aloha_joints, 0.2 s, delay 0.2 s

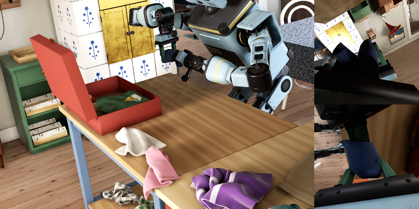R joints 138 20 -81 111 107 -98 -5, 409 -34 156, 0 0 -100, 99 15 0, 60. L joints 101 51 -80 134 41 0 171, 406 -11 168, 15 -99 6, 75 16 65, 4. Torso joints 279. Base. Camera 1476 1839 791, -43 -82 -38, -86 50 -11
[1.763, 0.896, -1.403, 2.343, 0.718, 0.001, 2.992, 0.04, 2.415, 0.348, -1.413, 1.942, 1.862, -1.712, -0.092, 0.55, 0.279, 0.000, 0.000, 0.000]

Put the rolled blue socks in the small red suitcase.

[1.757, 0.895, -1.399, 2.342, 0.717, 0.002, 2.992, 0.00, 2.415, 0.348, -1.413, 1.942, 1.862, -1.712, -0.091, 0.37, 0.279, 0.000, 0.000, 0.000]
